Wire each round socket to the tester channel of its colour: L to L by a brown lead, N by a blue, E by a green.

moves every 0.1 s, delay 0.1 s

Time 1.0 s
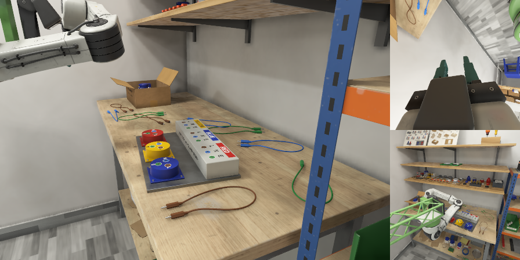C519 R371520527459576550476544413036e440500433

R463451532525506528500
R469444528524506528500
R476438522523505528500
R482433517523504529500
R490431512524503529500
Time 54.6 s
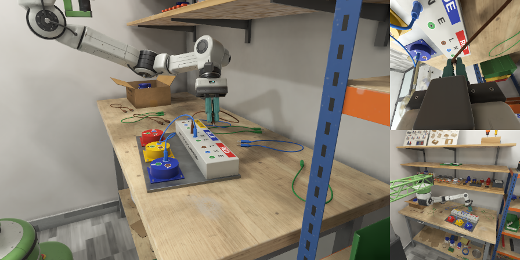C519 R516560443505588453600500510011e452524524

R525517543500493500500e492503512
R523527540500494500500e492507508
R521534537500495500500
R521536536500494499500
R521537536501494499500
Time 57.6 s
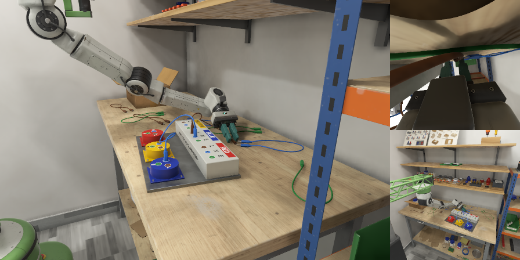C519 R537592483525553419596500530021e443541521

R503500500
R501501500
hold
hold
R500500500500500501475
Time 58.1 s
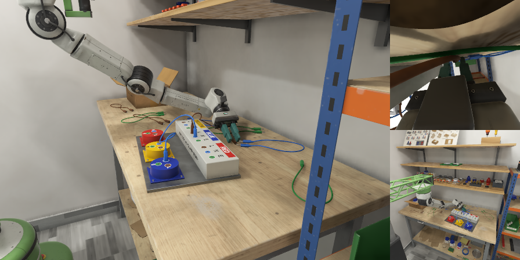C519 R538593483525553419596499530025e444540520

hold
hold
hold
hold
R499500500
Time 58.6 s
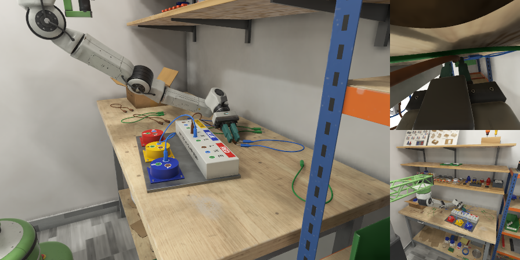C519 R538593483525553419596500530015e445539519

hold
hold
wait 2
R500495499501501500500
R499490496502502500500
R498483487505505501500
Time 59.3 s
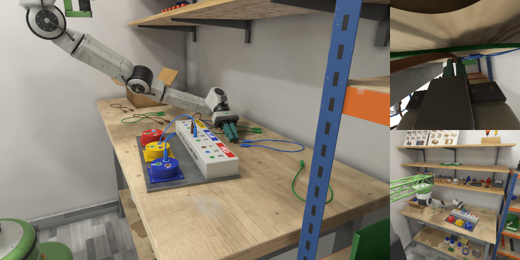C519 R538591483524554419596500529011e444539520

R497480475508510502500e509486501
R497479462513515502500
R495480453518519502500
R494482447520521502500
R494483446521522500500
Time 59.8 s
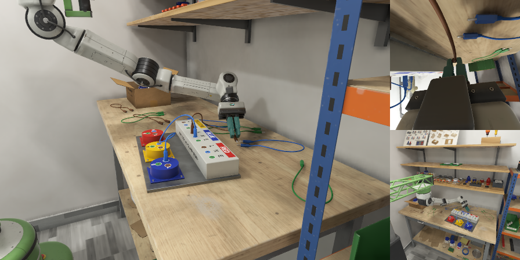C519 R536582465503571430600499504011e451531517

R494483446522522498500
R493483447521522496500
R488482449521522494500
R482482452520522493500
R474481458519522491500e507479480
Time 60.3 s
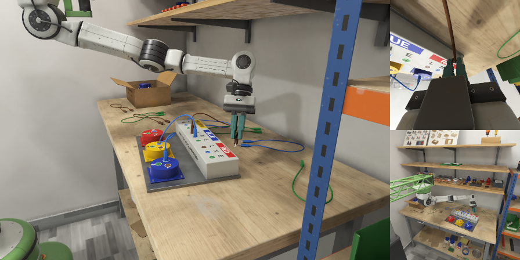C519 R531573437487593466593499464011e464514495

R466481464519522490500e504482492
R457481473518522488500e504485503
R452481480517522487500e503486507
R449481487515522486500e503484509
R447481489514522485500e503482506
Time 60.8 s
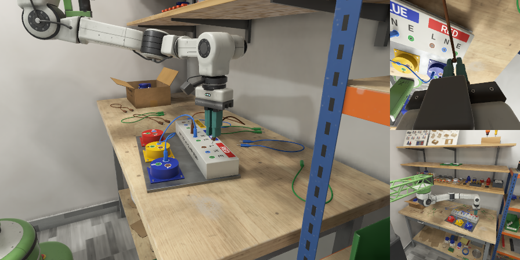C519 R511563421503600501571499429011e467504491

R446484491513522483500e503482501
R446488491512522483500e503482494
R450497492510521483500e502487489
R456508492507518485500e501494485
R468522494505513488500
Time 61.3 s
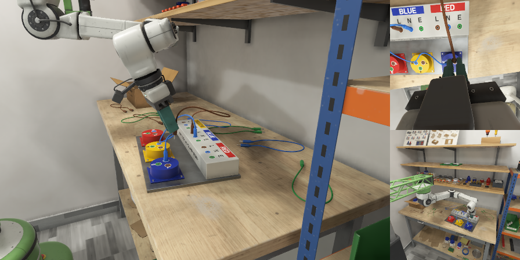C519 R483558416538591514537499407011e468496490

R481531498503508492500
R494533500501504497500
R503530501e497516499
R507520502e498509501
R505510502e499504502
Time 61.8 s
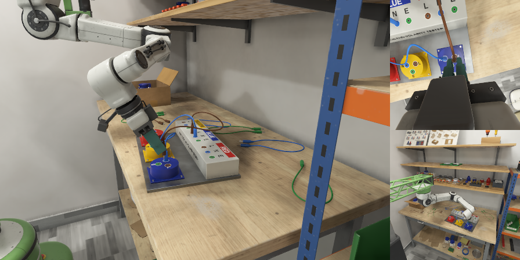C519 R477573415548587513527500404011e468502486

R503503501
hold
hold
hold
hold
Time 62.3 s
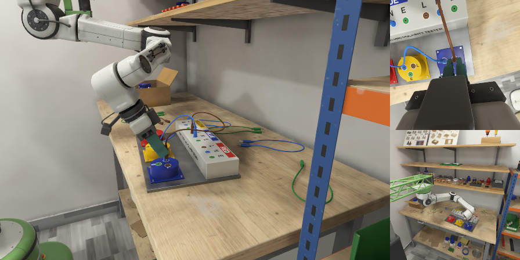C519 R479575416548587513527500404011e467503487

R501501502
R502503503
R502504502
R501504501
R500506500
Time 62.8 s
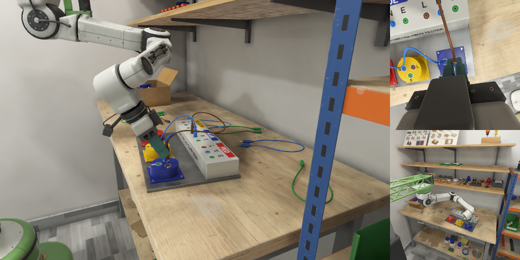C519 R479576417548587513527500404011e467503487

R500507500
R499505500
R499504500
hold
hold
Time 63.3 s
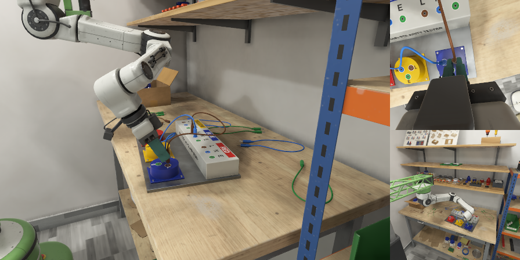C519 R479579417548587513527500404011e467505487

hold
R500506500
R500511500500501500500
R500511500
R500510500
hold
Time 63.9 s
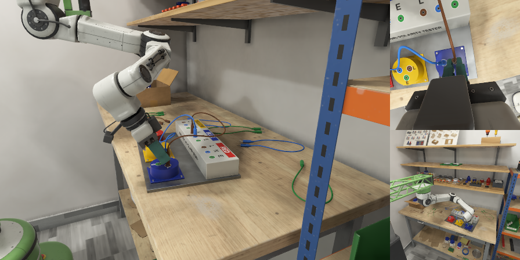C519 R479580417549586513526500404011e467506487

hold
hold
R500507500
R500508500
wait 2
R500503500e501498502
R500499501
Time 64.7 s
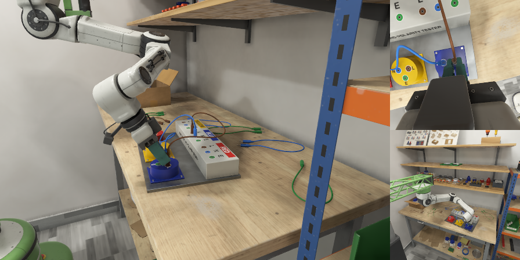C519 R479581417550586513526500404011e466507487

R500498500
hold
R500498500
hold
R500498500500500500510
R500498500500500500508
hold
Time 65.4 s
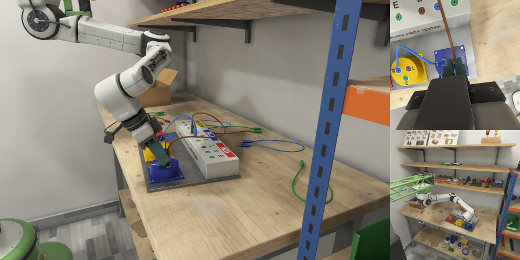C519 R479581417548587513526500403011e467506487

hold
hold
hold
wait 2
R497494499
R494487499500499500505
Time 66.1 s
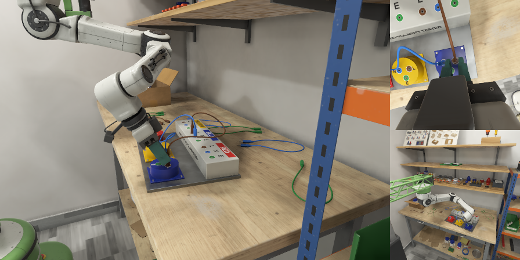C519 R480581417548587513526500403019e467506487

R491476499
R490467501500499501510e503483501
R490464511499496502500e503481510
R490468523498491504500e502485522
R488479539497485507500e500486535
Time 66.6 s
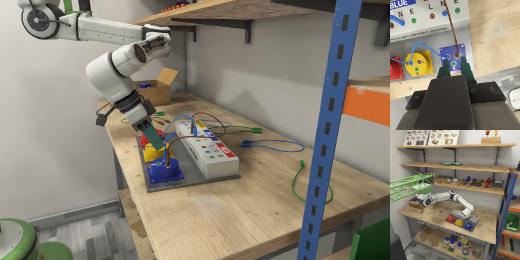C519 R475567418546587514529500404029e468499489

R486490551496480509500e497487547
R485500559495477511500e490501557
R484505562494475511500e483512567
R484509562492474511500e474517571
R484511560491474510500e465520572
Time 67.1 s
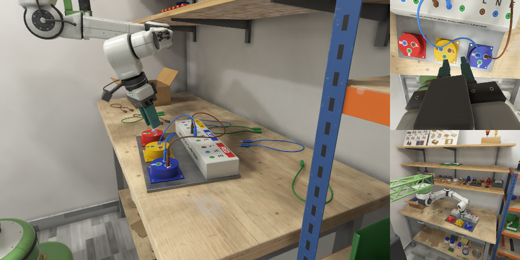C519 R468562445525595519561499421029e464497515

R485513559490473509500e455522573
R486514559489472508500e445521571
R489514559487471507500e434520567
R491514558486471506500
R494514558486471505500
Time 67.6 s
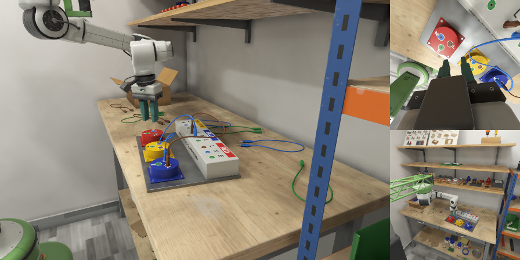C519 R460569477503600505592499461029e438508553

R497513557486471503500e414528537
R500512553487473501500
R502511546488476499500
R503508534491482499500
R502505522495489499500
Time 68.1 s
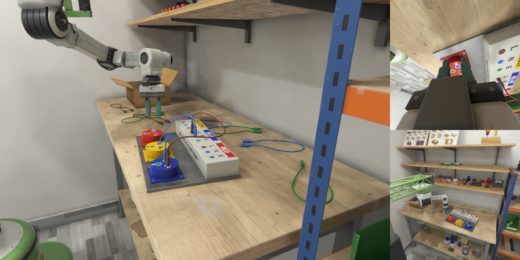C519 R459576505503598480599500511029e396521571

R501502510498495500500
hold
hold
hold
B498498500
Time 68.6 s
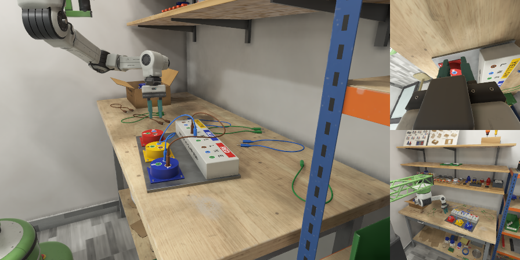C519 R460577511505597476598500521029e388523572

B493491500
R500499500 B487481500
B481472500
B476466499
B473463499
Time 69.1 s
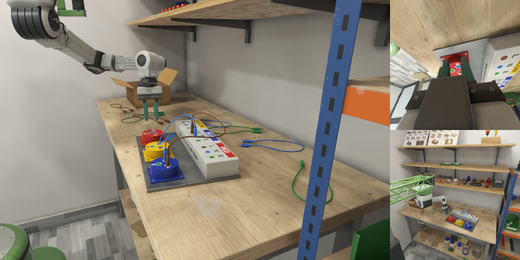C519 R456577500505597476598500521029e385523563

B473463500
B476465500
B480471500
B485479500
B492489500
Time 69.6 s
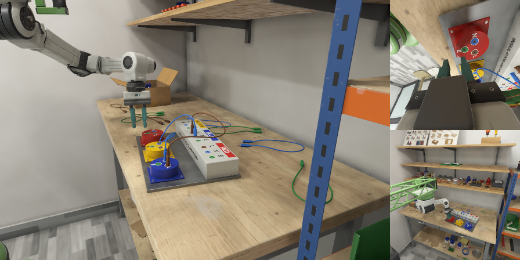C519 R448577479505597476598500521029e378523541

hold
hold
hold
hold
hold
R499500507498496499500
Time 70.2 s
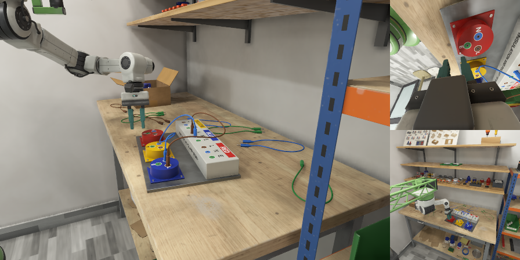C519 R448577477505597476598500521029e376523538

R498501515496491499500
R496502528492484498500
R495503540489477496500
R496504552487471493500e436518487
R497504559487469491500
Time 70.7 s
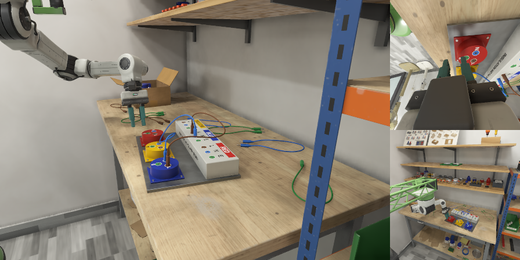C519 R446578488515593468590500543029e360528536

R499504564488469490500
R500503565489470489500
R500503566491471488500e469520475
R499503567493471488500e477518477
R498503568495472488500e485518478
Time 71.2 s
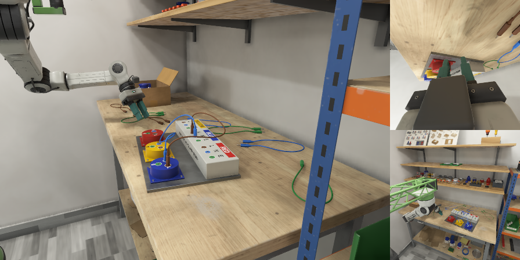C519 R446580522551579467554500584029e335539524

R498503568496473488500e492518479
R496502569497475487500e498517482
R495502568499475487500e502516485
R494502564500477489500
R494501556500480491500
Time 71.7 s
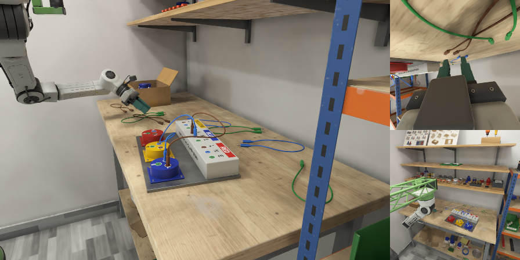C519 R443582559578562494508501600029e331548514

R495500541501486493500
R497500525501491495500
R500500512501495498500
R501500503
hold
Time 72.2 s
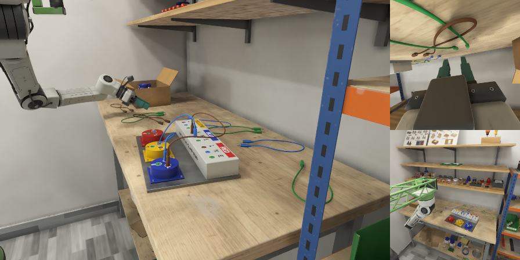C519 R441582578584553513484501599029e335552511

hold
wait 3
R501499499
hold
hold
hold
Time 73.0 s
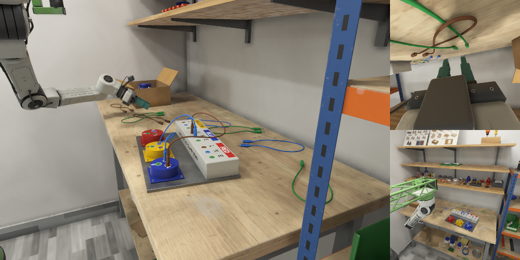C519 R441582578583553513484500599029e335552511

R509503502500495499500e502500501
R519507504500490500500
R527512504500486500500
R530515505500484500500
R525516504500488500500
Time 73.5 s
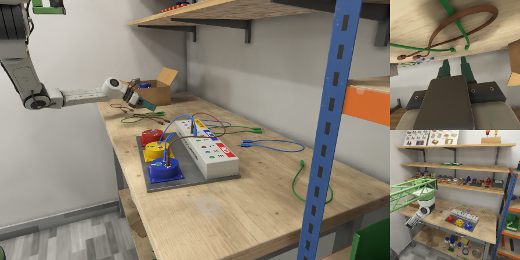C519 R450586580581553526469501595029e338553512

R516515503501493500500
R507512502
R504508501500499500471
R501504501
hold
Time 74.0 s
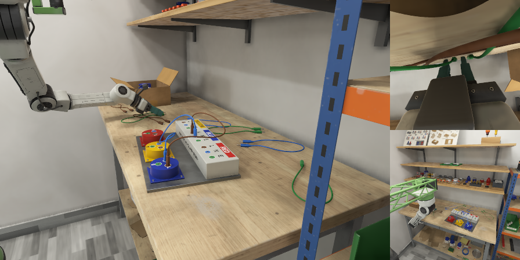C519 R456592581578553534460500592029e344555512

hold
hold
R501501499
hold
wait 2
Re507509491
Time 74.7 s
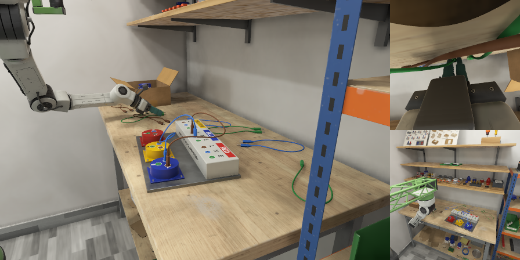C519 R456593581578553534460500592011e344555512

Re513516483
Re515517481
Re515515482
Re516514483
Re516512484
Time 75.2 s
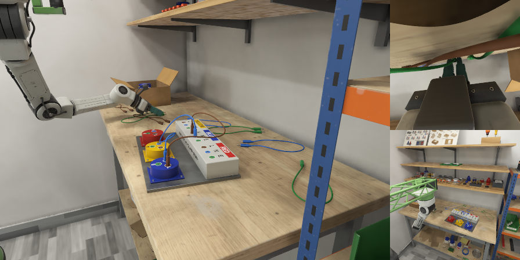C519 R456593581578553534460500592011e350562505

Re516511486
Re514509488
hold
hold
R500500500
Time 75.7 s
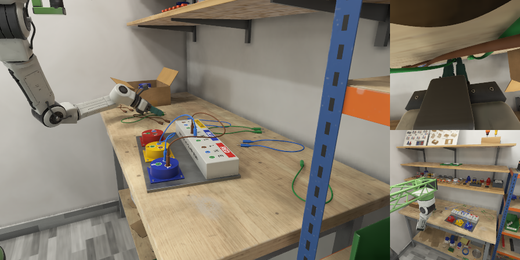C519 R456593581578553534460500592011e357566498

R499494500
R499485500
R496469501500502500500
R493457500500504500500
R489445500500505501500e488486519
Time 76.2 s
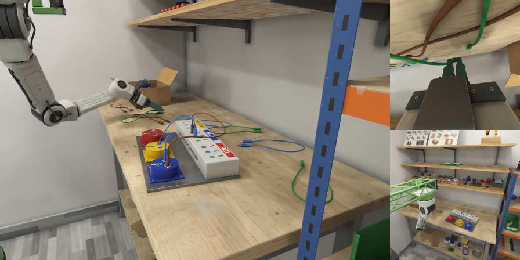C519 R455584581578553532462500592011e356566499

R488439499499506501500e486481525
R487435499499508501500e486477529
R486435498500508501500e487475531
R486435499500508501500e488472531
R486436499500508500500e489468531
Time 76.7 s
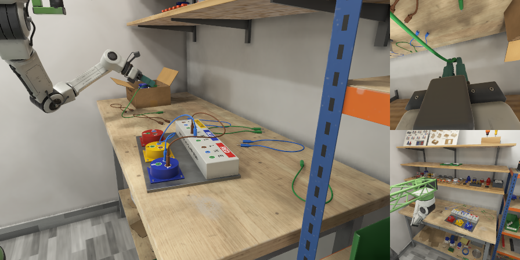C519 R448551581580555522473500596011e349556512

R486436499499508500500e491465531
R486436499499508501500e492463530
R486435499500508501500e494460530
R486435499500507501500e496459527
R486436499500507501500e497457525
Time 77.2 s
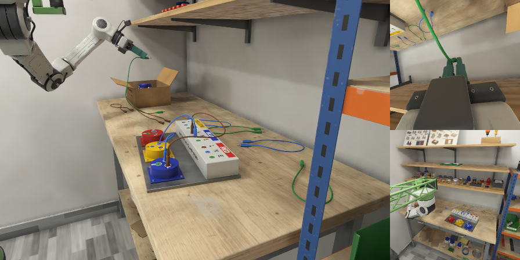C519 R440516580582556510487500599011e345537529

R486436498500508501500e498454523
R483436499500508501500e498453520
R481436499500507500500e499453517
R483441499500507500500e501455514
R488448499500506501500e502457511
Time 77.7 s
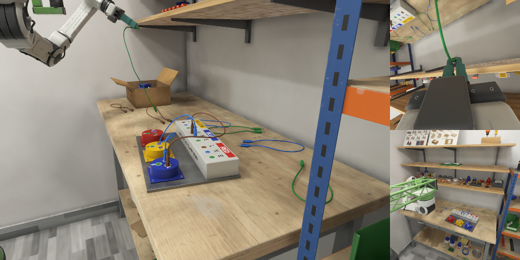C519 R431482579582557499501500600011e344512540

R492461499500504501500
R495475499500503500500
R497489500
hold
R500500500
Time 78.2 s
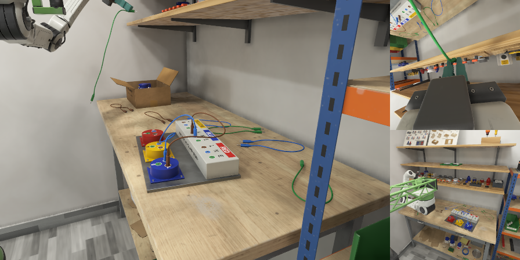C519 R428468579581558494507501600011e345497544

hold
hold
hold
hold
hold
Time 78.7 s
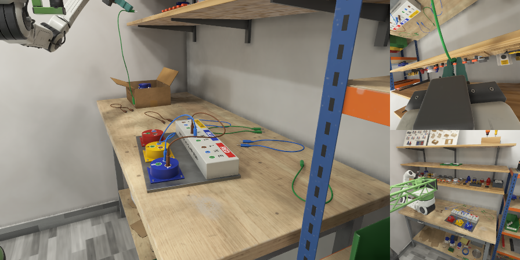C519 R428468579581558494507500600011e345497544

hold
hold
hold
hold
hold
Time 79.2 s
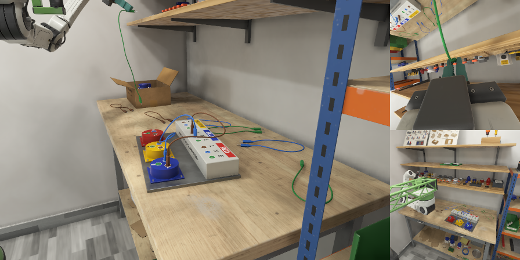C519 R428468579581558494507500600011e345497544

hold
hold
hold
hold
hold
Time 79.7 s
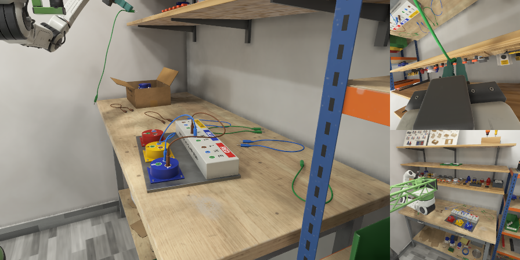C519 R428468579581558494507501600011e345497544

hold
hold
hold
hold
hold
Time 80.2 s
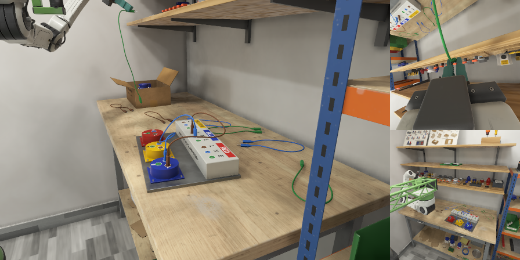C519 R428468579581558494507500600011e345497544

hold
hold
hold
hold
hold
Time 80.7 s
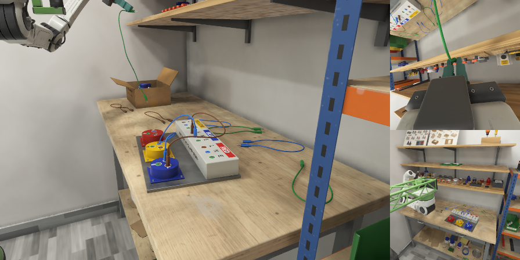C519 R428468579581558494507500600011e345497544

hold
hold
hold
hold
hold
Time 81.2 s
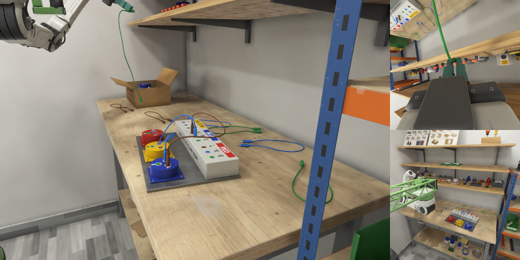C519 R428468579581558494507500600011e345497544

hold
hold
hold
hold
hold
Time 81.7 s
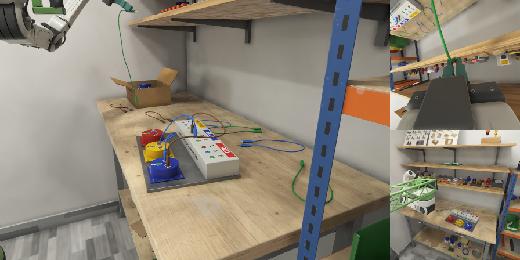C519 R428468579581558494507500600011e345497544

hold
hold
hold
hold
hold
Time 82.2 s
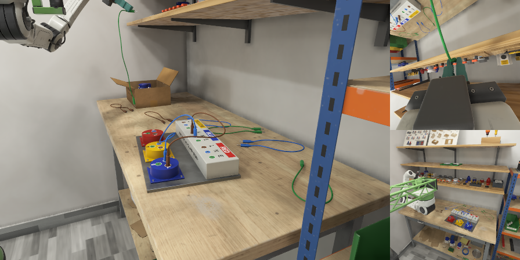C519 R428468579581558494507500600011e345497544

hold
hold
hold
hold
hold
